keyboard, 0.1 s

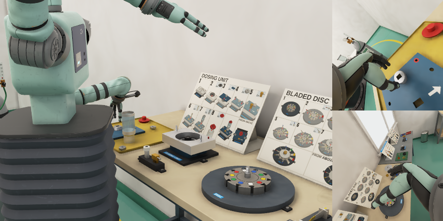R 69 64 1067, 61 43 67, 58 33 -74, 81, tips 13 -10 103, 18 89 104, 3 90 105. L -245 537 1774, 0 100 -1, 57 -1 -83, 50, tips 13 -8 104, 20 -70 105, 5 -70 105. Base. Camera 610, -1 27 96, 100 2 0

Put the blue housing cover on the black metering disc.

-
